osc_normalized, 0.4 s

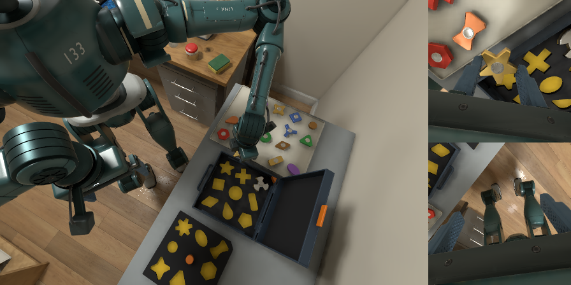R 352 9 292, 0 0 -100, 0 -100 0, 110. L 367 350 73, 0 0 -100, 97 -25 0, 49. Base. Camera 517 155 731, -32 18 -93, 47 88 1

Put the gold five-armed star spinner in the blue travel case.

[0.000, 0.000, 0.000, 0.000, 0.000, 0.000, -1.00, 0.101, -0.332, -0.091, 0.007, -0.004, 0.238, 0.28, 0.000, 0.000, 0.000]
